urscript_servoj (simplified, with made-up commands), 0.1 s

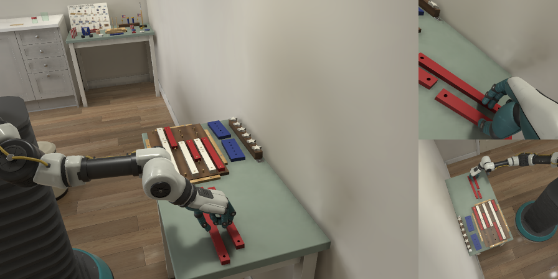R joints 19 50 61 52 -45 -8, 486 -647 42, 11 -3 -99, 96 -27 12, 27, tips 14 26 124, 24 68 126, 7 68 126, -10 40 66, -21 39 60. Torso joints 399. Base. Camera 151 -1215 663, 44 75 -49, 85 -52 -4
servoj([0.3329, 0.8712, 1.0676, 0.9144, -0.7934, -0.1462])
rq_move(184)
set_thumb([0.014, 0.026, 0.124])
set_index([0.024, 0.068, 0.126])
set_middle([0.007, 0.068, 0.126])
set_ring([-0.010, 0.040, 0.066])
set_little([-0.021, 0.039, 0.060])
set_torso([0.399])
set_base([0.000, 0.000, 0.0000])

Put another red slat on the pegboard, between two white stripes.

servoj([0.3329, 0.8611, 1.0493, 0.9175, -0.7781, -0.1627])
set_little([-0.021, 0.039, 0.059])
set_base([0.000, 0.000, -0.0002])
